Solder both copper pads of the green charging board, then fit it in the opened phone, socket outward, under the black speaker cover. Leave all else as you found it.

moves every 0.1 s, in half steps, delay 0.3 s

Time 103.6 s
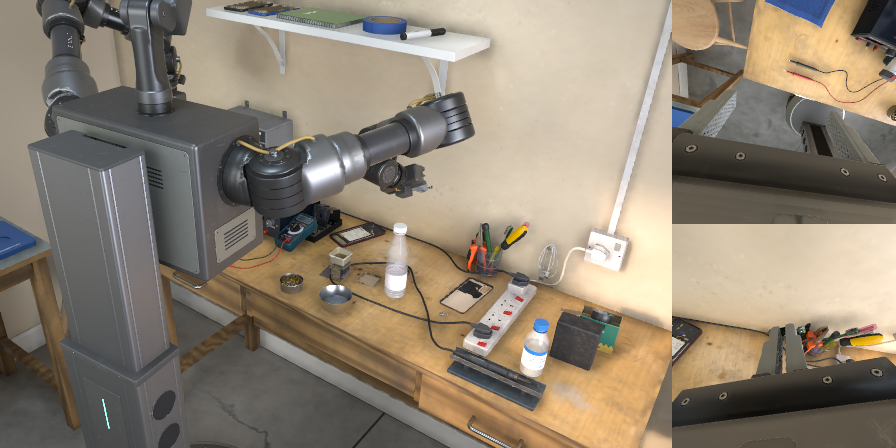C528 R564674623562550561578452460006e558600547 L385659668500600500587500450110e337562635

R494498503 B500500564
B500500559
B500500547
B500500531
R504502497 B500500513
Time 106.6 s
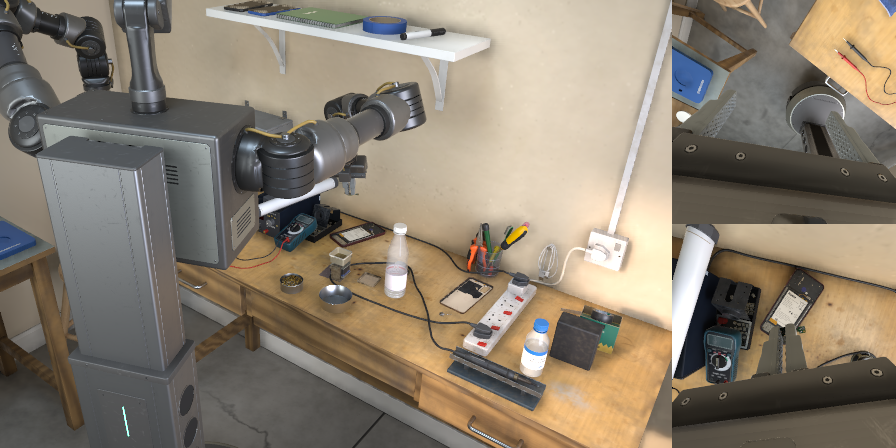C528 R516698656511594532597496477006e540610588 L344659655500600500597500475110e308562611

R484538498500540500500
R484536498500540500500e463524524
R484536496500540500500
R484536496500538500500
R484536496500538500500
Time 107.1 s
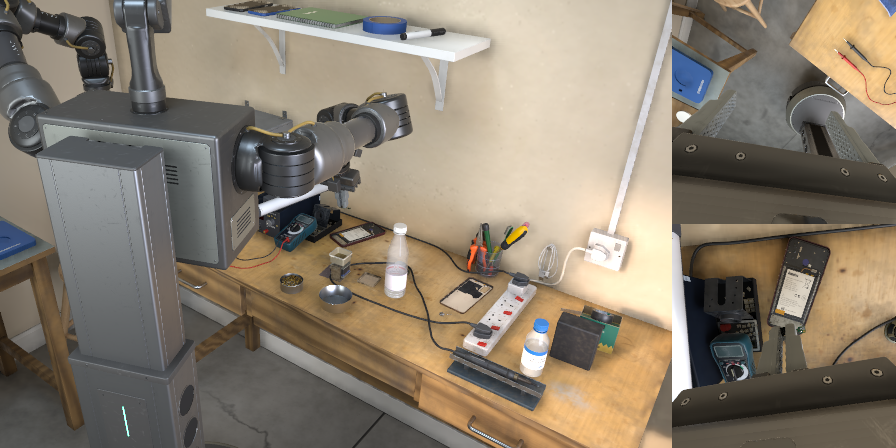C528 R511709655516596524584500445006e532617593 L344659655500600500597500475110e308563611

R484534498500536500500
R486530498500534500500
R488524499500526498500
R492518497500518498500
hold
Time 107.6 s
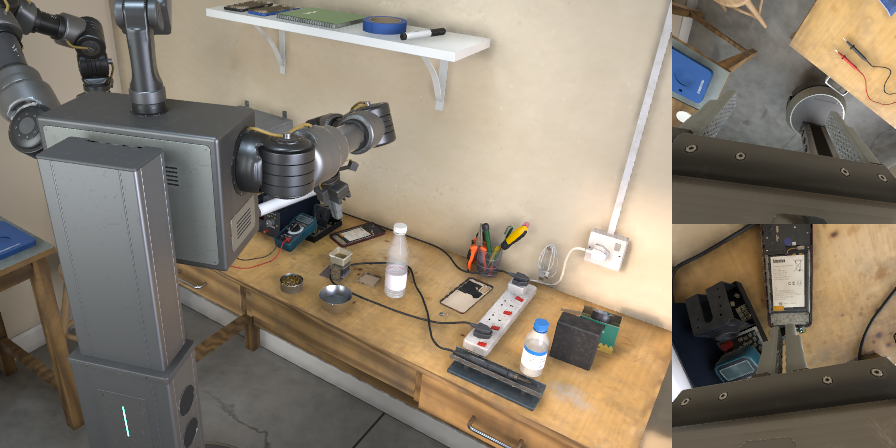C528 R507716655522596519564500423006e523625598 L344659655500600500597500475110e308563611

hold
hold
hold
R504514502
R510530503
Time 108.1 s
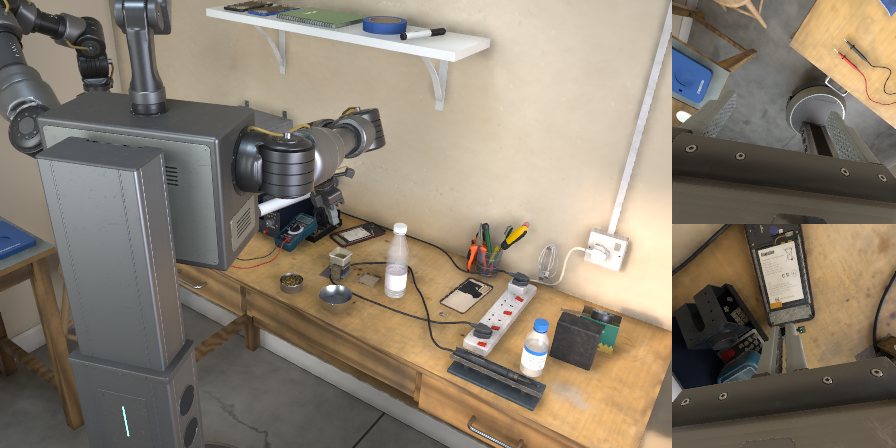C528 R506719654524596516556500417006e520627599 L344659655500600500597500475110e308563611

R514544504
R513548506
R511544505
R510536503
R506526503
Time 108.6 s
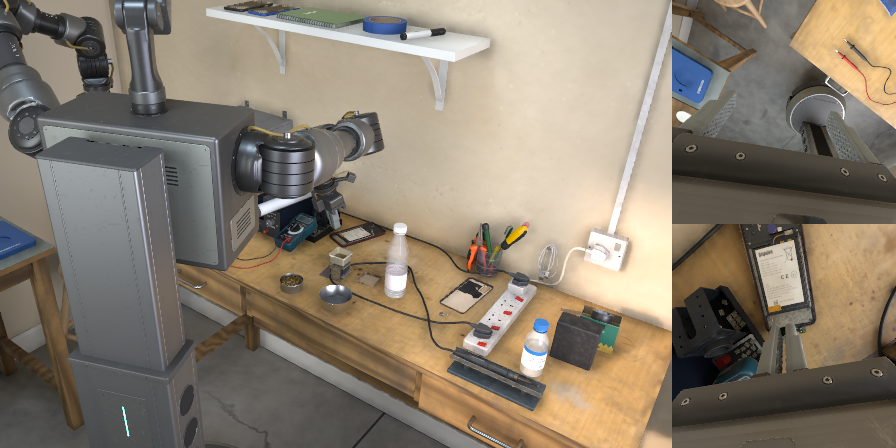C528 R508725655525596516556500417006e519632599 L344659655500600500597500475110e308563611

R502520500
R500514500
R500510500
hold
hold
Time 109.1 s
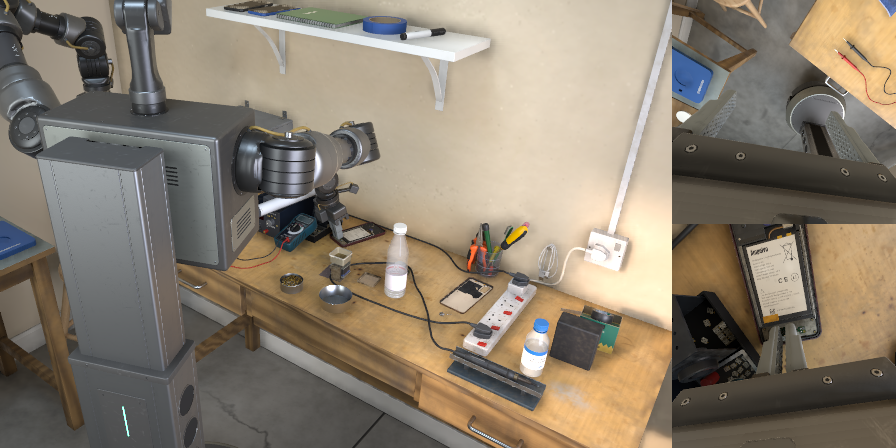C528 R510733656525596516556500417006e517636598 L344659655500600500597500475110e308563611

hold
R500500498500500500504
hold
hold
hold
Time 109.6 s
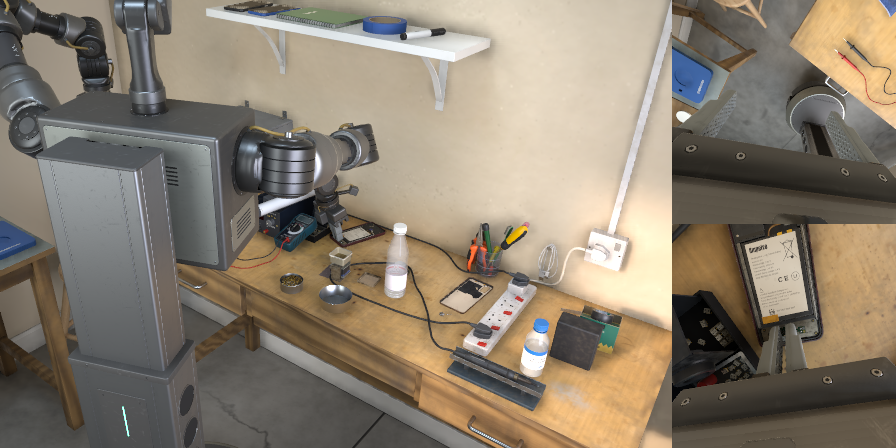C528 R509734656525596516556500417007e517637598 L344659655500600500597500475110e308563611

R500494500
R500482500
R498468500
R495456495500500500503
R491446493500500500505
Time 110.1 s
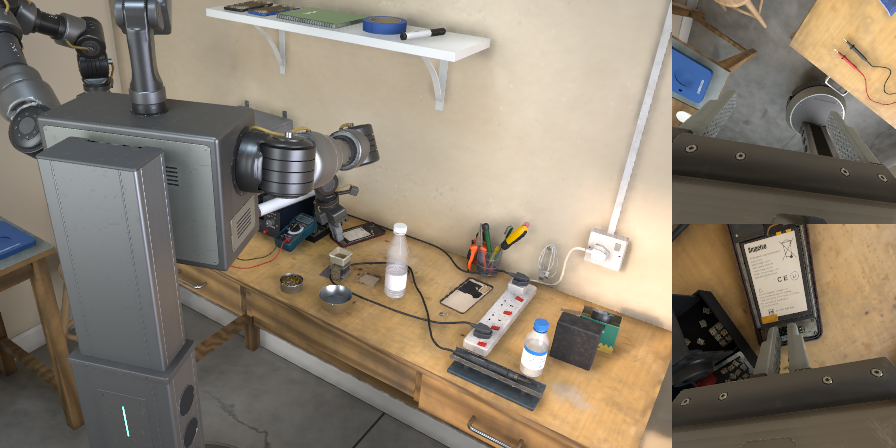C528 R509733656525596516556500417010e517636598 L344659655500600500597500475110e308563611

R489440491
R489442493
R491454493
R495472495e504476500
R496486498
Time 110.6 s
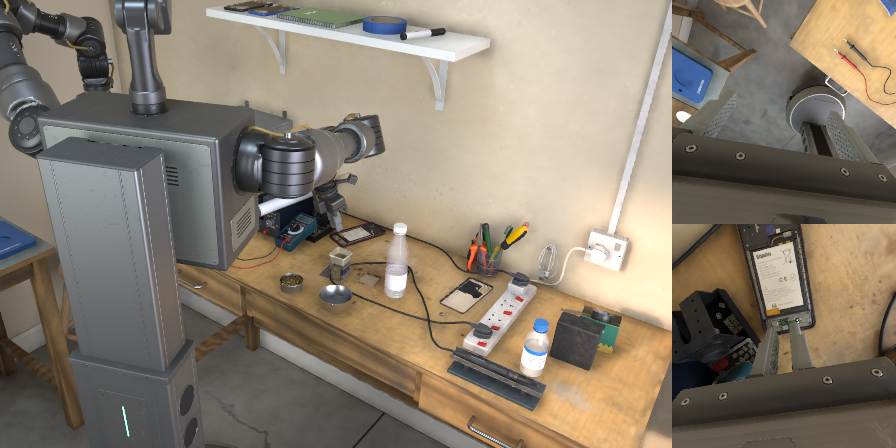C528 R507721654525596516556500417015e521628598 L344659655500600500597500475110e308563611

hold
hold
hold
R507488489502508502500
R513474477503516504503e532474486
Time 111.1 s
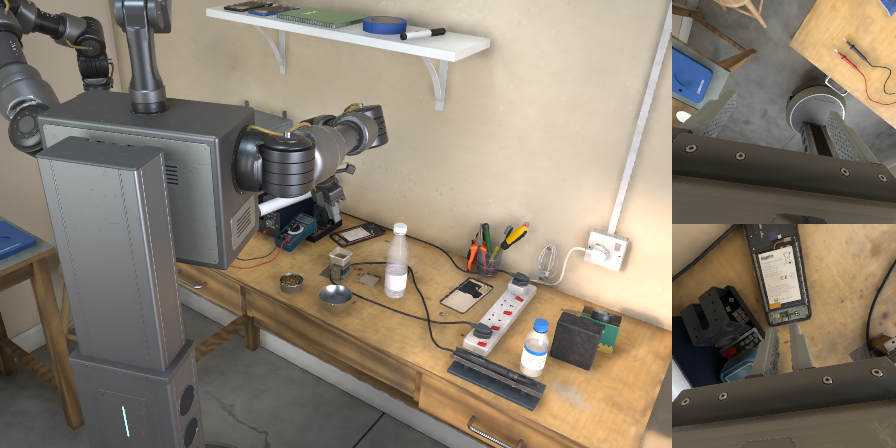C528 R506716654525596516556500417015e522625598 L344659655500600500597500475110e308563611

R523456462503524506500e542450483
R526444449503530508500e549434478
R531436439503536510500e554424468 Le500502500
R534428438505538511500e557422463
R536430436505540511500e554418456
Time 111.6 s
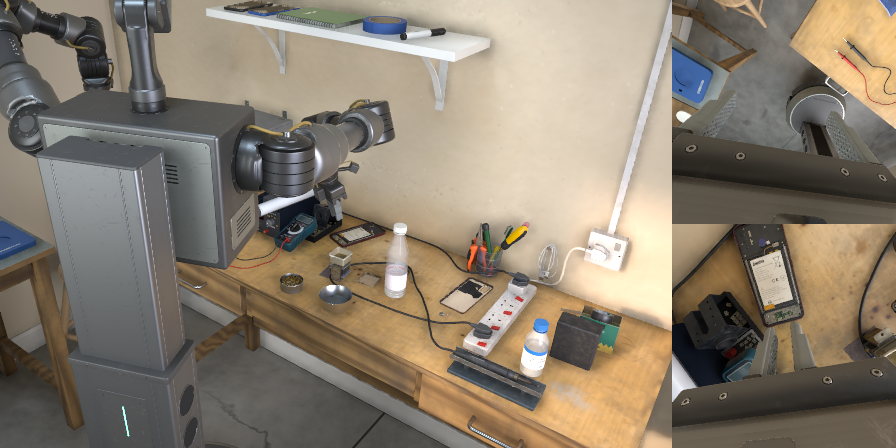C528 R509710648523596515546503411018e529617595 L344660655500600500597500475110e308563611

R536430436505540511500e552426452
R538436436503540510503e553436446
R542438439503540510500e551440442
R552454438503540510500e552458438
R560466441503540508500e559476431
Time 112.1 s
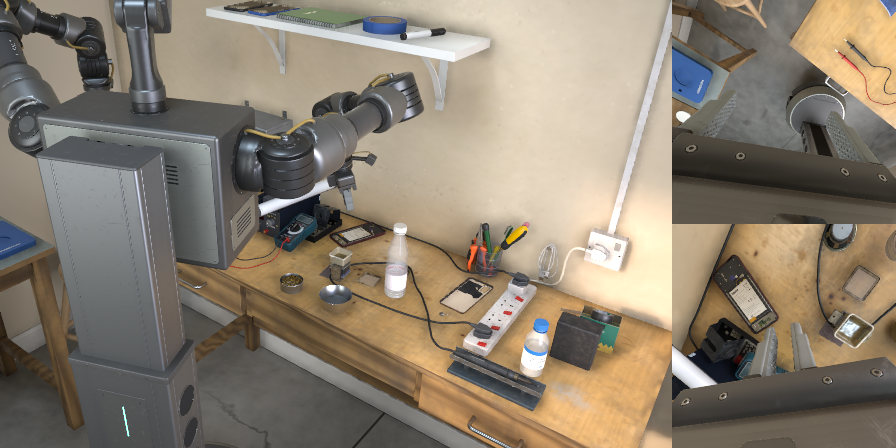C528 R518693633519597513514510402018e543598584 L344659655500600500597500475110e308562611

R569482442503540508500e559490427
R577490445503540508500e560502423
R579498445503538508500e556510422
R581498445501540508503e554512418
R581500443501540508500e546514421
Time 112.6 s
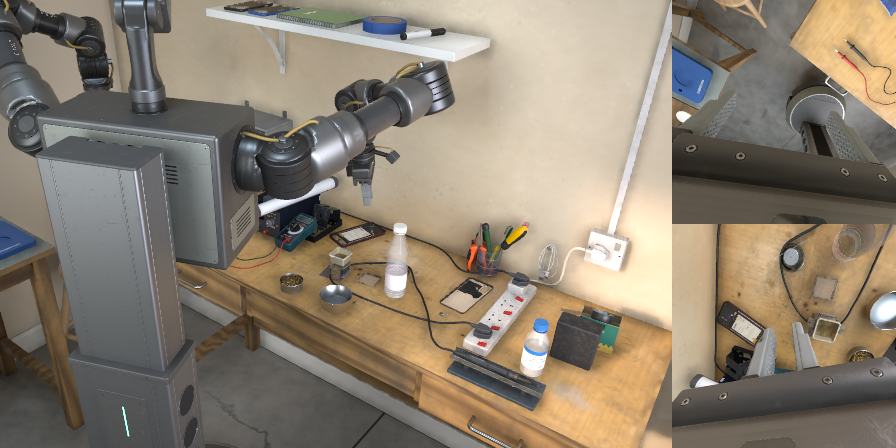C528 R534684617515598510476514404021e557592566 L344659655500600500597500475110e308563611

R583500444501540508503e542514418
R583500446501540508500
R583502448501540506500
R579510449501540506500
R578518455501540506500
